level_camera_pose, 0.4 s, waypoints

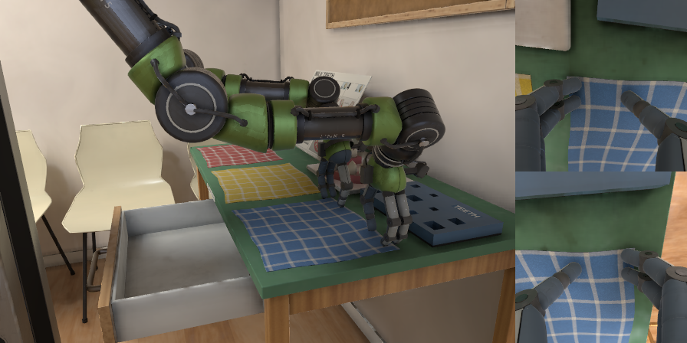R 223 344 695, 0 100 0, 29 0 -96, 44, tips 0 -31 146, 12 30 147, -12 30 146. L 169 344 885, 0 100 0, 29 0 -96, 44, tips 0 31 145, 12 -30 146, -12 -30 147. Base. Camera 1147, -1 30 95, 100 4 0
R556586424500600500529500404044t500500500i500500500m500500500 L542586471500600500529500404044t500500500i500500500m500500500 B500500500

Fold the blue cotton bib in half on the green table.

R556587424500600500529500404044 L542587471500600500529500404043
